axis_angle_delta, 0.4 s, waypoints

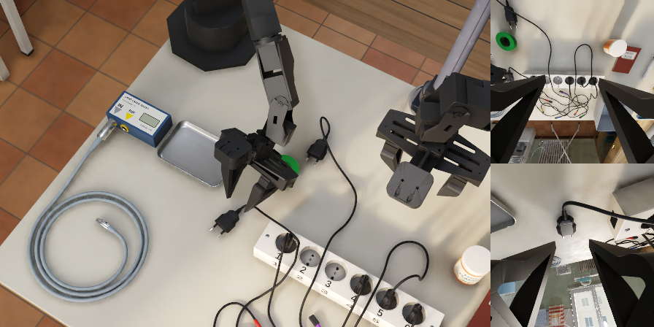R 383 -191 62, 64 -1 -77, 17 98 12, 41. L 281 58 258, 4 3 -100, -3 100 3, 66. Camera 772 89 1128, -38 -26 -89, -56 83 0

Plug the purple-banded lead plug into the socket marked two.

right position: -0.7 -0.3 -2.1; rotation: -0.94 -0.29 -0.19 7.8
left position: 0.0 0.0 0.0
